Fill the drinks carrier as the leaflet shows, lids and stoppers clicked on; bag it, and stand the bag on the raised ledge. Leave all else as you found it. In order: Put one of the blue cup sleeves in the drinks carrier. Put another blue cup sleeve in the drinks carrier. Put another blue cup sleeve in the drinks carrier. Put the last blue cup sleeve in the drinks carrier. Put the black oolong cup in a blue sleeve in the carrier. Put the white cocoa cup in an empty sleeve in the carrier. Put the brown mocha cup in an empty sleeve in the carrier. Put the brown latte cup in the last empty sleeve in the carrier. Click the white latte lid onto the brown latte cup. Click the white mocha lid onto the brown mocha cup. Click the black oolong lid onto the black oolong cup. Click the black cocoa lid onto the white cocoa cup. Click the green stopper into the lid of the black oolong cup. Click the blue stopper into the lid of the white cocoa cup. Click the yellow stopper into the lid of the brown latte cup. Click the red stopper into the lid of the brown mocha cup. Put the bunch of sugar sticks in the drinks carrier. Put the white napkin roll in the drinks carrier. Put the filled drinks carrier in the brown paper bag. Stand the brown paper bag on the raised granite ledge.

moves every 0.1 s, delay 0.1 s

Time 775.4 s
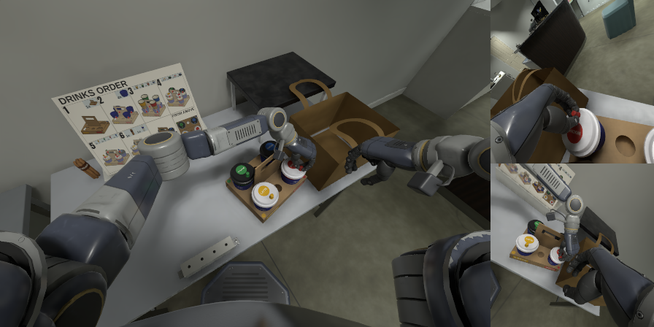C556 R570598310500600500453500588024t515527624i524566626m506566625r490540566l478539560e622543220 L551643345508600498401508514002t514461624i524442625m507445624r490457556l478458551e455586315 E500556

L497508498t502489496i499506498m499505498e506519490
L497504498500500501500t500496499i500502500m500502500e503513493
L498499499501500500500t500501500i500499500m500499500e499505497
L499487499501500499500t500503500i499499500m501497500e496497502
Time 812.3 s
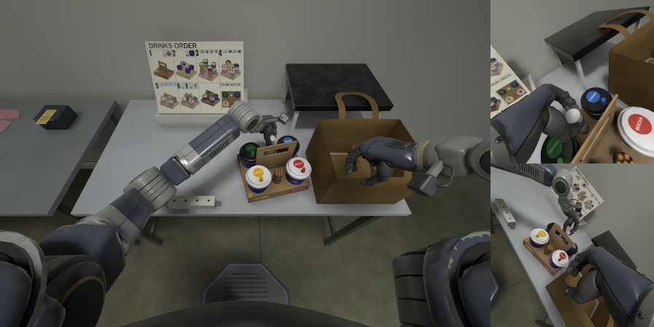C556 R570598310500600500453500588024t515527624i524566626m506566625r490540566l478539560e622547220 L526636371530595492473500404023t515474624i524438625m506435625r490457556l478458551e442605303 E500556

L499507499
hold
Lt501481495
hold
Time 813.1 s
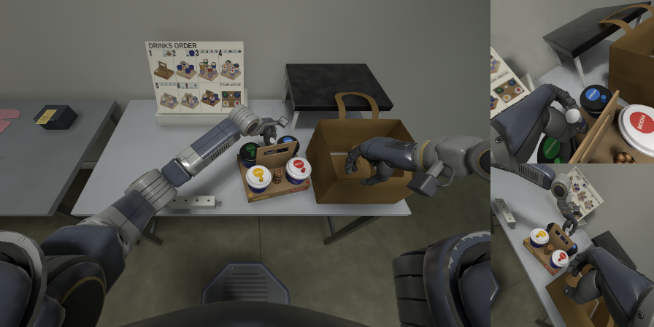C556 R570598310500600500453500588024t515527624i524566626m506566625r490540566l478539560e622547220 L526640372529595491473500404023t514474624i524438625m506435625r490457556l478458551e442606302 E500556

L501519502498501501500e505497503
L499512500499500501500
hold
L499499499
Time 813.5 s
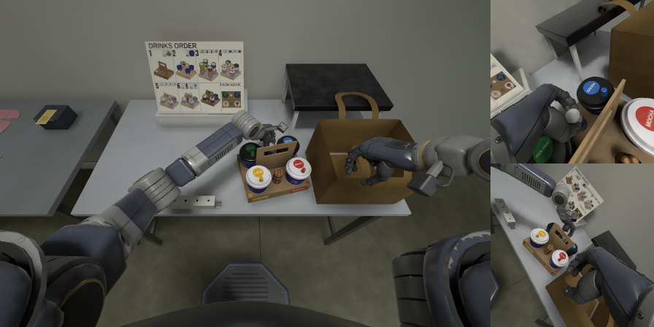C556 R570599310500600500453500588024t515527624i524566626m506566625r490540566l478539560e622547220 L526648373527595488472495404023t514474624i524438625m506435625r490457556l478458551e444605303 E500556

L499499499
Rt500498500i500502500m500503500 Lt501485496i499508498m500506498
Lt500495499i500503499m500502499
Rm500502500 Lt500501500i500499500m500499500
Lt500502500i500498500m500498500
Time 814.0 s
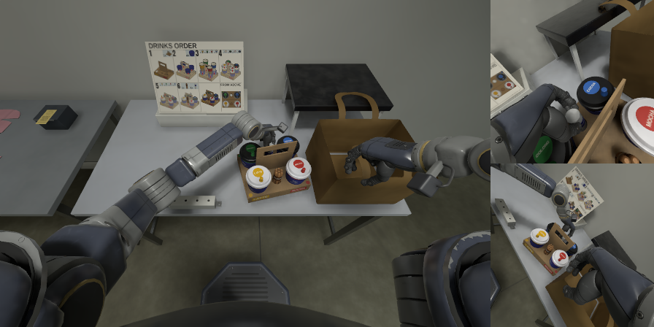C556 R570599310500600500453500588027t515526624i524568626m506568625r490540566l478539560e622547220 L526648373527595488473496404024t514475624i524437625m506434625r490457556l478458551e444606303 E500556

Lt500503500i500497500m500497500
Lt500503500i500496500m500496500
Lt501508500i500488500m500491500r500502504l500502504
Lt501506500l500501503
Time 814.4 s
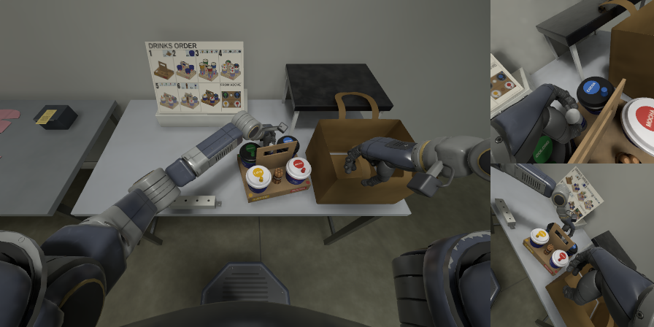C556 R570599310500600500453500588028t515525624i524568626m506569625r490540566l478539560e622547220 L526648373527595488473496404032t514479624i524434625m506430625r490457556l478458551e444606303 E500556

Lt501503500r500502507l501502506
Lr500500504l501500503
R497500501 Lr500500504l500500503
R486505514500502500500 Ll500500502
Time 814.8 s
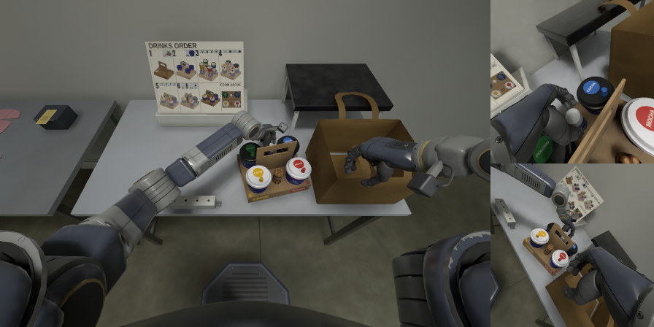C556 R570599310500600500453500588028t515525624i524568626m506569625r490540566l478539560e622547220 L526648373527595488473496404046t515484624i524423626m506423625r490459562l479460556e444606303 E500556

R474511528500505500500 L499497499r500500502
R468514535500506500500 L499487500
R467514535500506500500 L498474501r500501501l500500501
R467514534501506499500 L491466499502504501500r500501501
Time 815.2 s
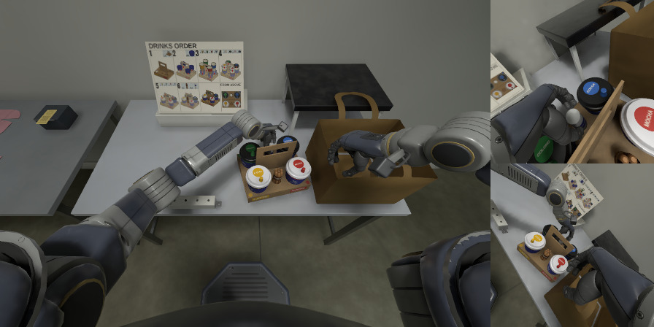C556 R561603321500600499458501591028t515525624i524568626m506569625r490540566l478539560e626542241 L526646373527595488473496404046t515484624i524423626m506423625r490459565l478460558e444605303 E500556

R468513533501506499500e490504567 L482465497504508503500
R468513533501506500500e484508563 L471472498506512505500l501501501
R467513534501506500500e480512559 L462482498507515505500
R467514535501506500500e476514555 L457492498507515505500
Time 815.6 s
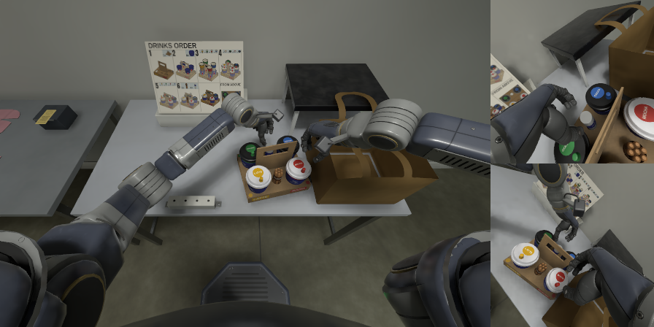C556 R547609336500600499467501594028t515525624i524568626m506569625r490540566l478539560e622543270 L519632372522597491462500407046t515484624i524423626m506423625r490460566l478461559e438602304 E500556

R468514535501506500500e474514549 L455498498508515505500
R469513534501506500500e471514544 L455499498508516505500
R471513531501505500500e469514539 L455499497508516506500e471502486
R482508519500503500500 L458500493508515506500e473501484
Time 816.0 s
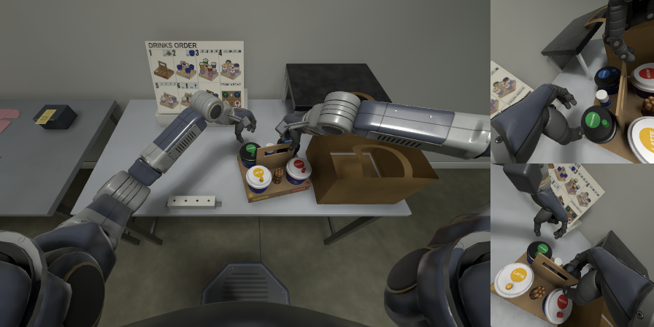C556 R534615352500600500475500597028t515525624i524568626m506569625r490540566l478539560e610549292 L499630372513599499441507419046t515484624i524423626m506423625r490460566l479461560e425604299 E500556

L462499489508515505500
R500499498501500500500 L467499482508515506500
L472499477508515506500
L477499471507516506500
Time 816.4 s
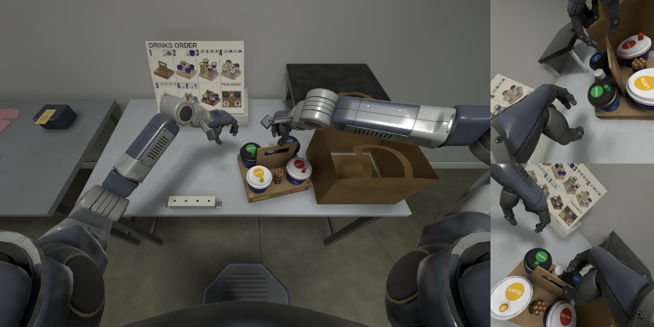C556 R529618357500600500478500597028t515525624i524568626m506569625r490540566l478539560e606551297 L482630368505599510424511436046t515484624i524423626m506423625r490460566l479461560e414607289 E500556

L481501466507516506500
L486501461508515506500
L490501456508515505500e491512466
L492504454507515506500
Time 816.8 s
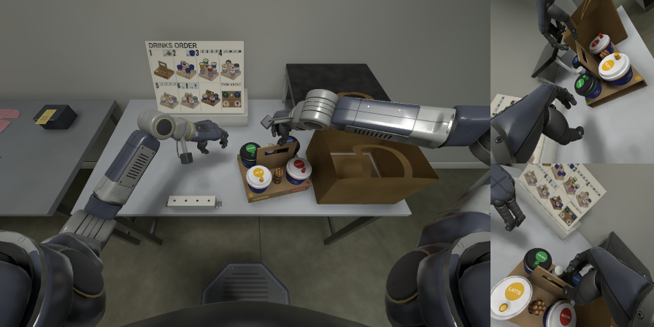C556 R529618357500600500478500597028t515525624i524568626m506569625r490540566l478539560e606551298 L473630355501597522410510457046t515484624i524423626m506423625r490460566l479461560e408613276 E500556

L492508455507515506500
L493513457507516506500
L493518459507516506500
L493524461507515506500e509509452
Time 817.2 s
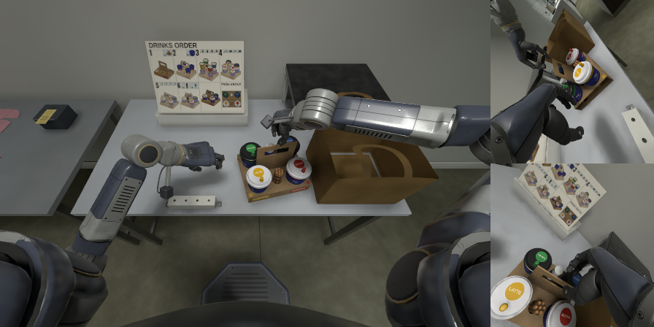C556 R529618358500600500478500597028t515525624i524568626m506569625r490540566l478539560e606551298 L469633336499594535402506481046t515484624i524423626m506423625r490460566l479461560e408619257 E500556

L494526466507514505500
L497517479504509503500
L499506492
hold
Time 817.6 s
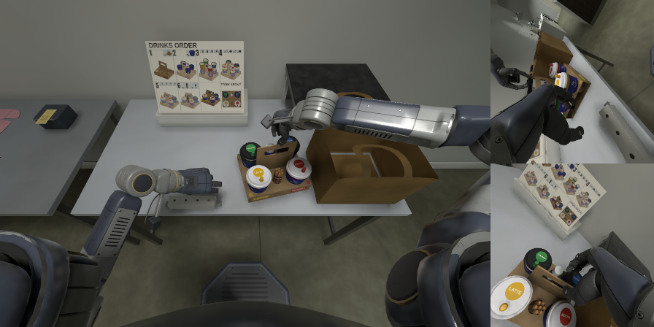C556 R529618358500600500478500597028t515525624i524568626m506569625r490540566l478539560e606551298 L467642323501590545400501500046t515484624i524423626m506423625r490460566l479461560e411621239 E500556

hold
hold
hold
L500500498
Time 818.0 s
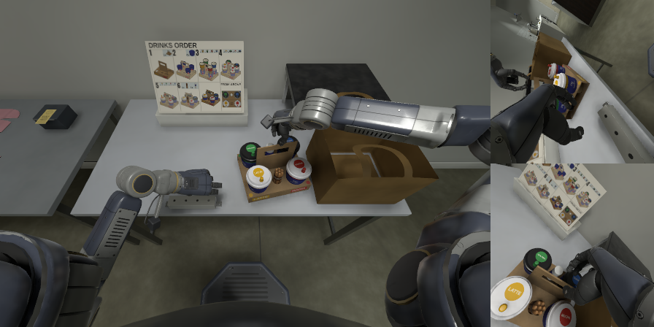C556 R529618358500600500478500597028t515525624i524568626m506569625r490540566l478539560e606551298 L467642323501590544400500501046t515484624i524423626m506423625r490460566l479461560e410621239 E500556

R501499499 L501500498
R501499499
hold
L500500499
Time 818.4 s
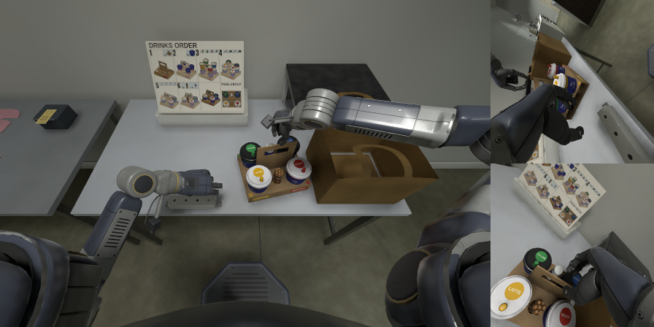C556 R529618358500600500478500597028t515525624i524568626m506569625r490540566l478539560e606551298 L467642323500590544400500501046t515484624i524423626m506423625r490460566l479461560e410621239 E500556

hold
R500506499
R500517499
R500525499
R500527499
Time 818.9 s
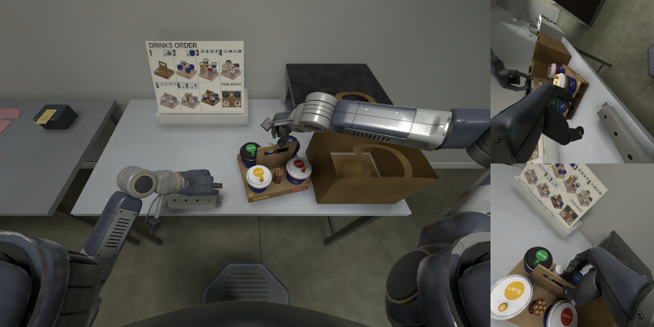C556 R529621358500600500478500597028t515525624i524568626m506569625r490540566l478539560e606553298 L467642323500590544400500501046t515484624i524423626m506423625r490460566l479461560e410621239 E500556

R500520499e496511503
R500508499
hold
hold
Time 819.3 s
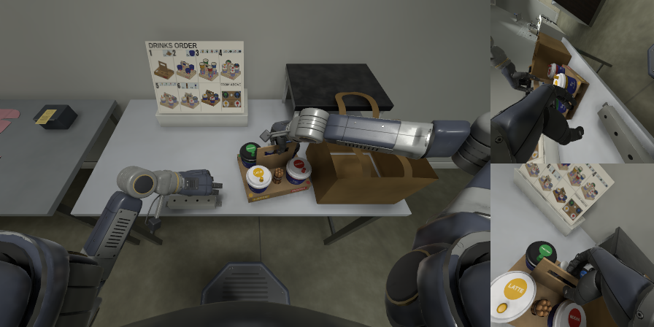C556 R529630358500600500478500597028t515525624i524568626m506569625r490540566l478539560e605558299 L467643323500590544400500501046t515484624i524423626m506423625r490460566l479461560e410621239 E500556

Rt500504500i500495500m500496500
R500500499t500505500i500494500
Ri500494500m500496500
Rt500504500i500494500m500495500
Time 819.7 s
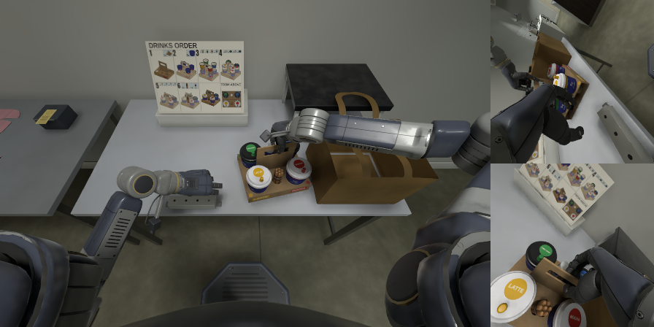C556 R529630358500600500478500597020t515529624i524563626m506565625r490540566l478539560e605558299 L467643323500590544400500501046t515484624i524423626m506423625r490460566l479461560e410621239 E500556

Rt500504500i500494500
Ri500494499m500495500
Rt500504500i500493499m500495500
Rt500504500i500497500m500495500
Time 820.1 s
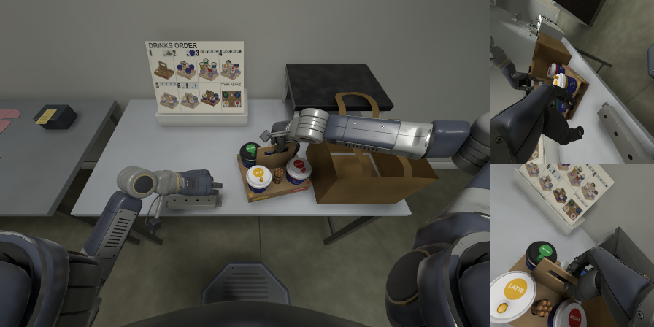C556 R529630358500600500478500597010t515533624i524557626m506559625r490540566l478539560e605559299 L467643323500590544400500501046t515484624i524423626m506423625r490460566l479461560e410621239 E500556

Rt500504500i499500500m500495500
Rt500504500m500495500
Rt500504500m500500499
Rt500504500m500501499
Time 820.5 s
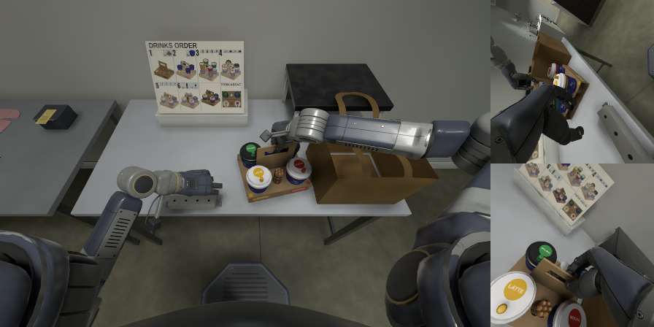C556 R529630358500600500478500597003t515538624i524556626m506555626r490540566l478539560e605559299 L467643323500590544400500501046t515484624i524423626m506423625r490460566l479461560e410621239 E500556

hold
Rt501513495i498492497m499491496r500500499l500500499
Rt503526487i497484493m499483492r500500497l501500497
Rt505535479i496479490m498479489
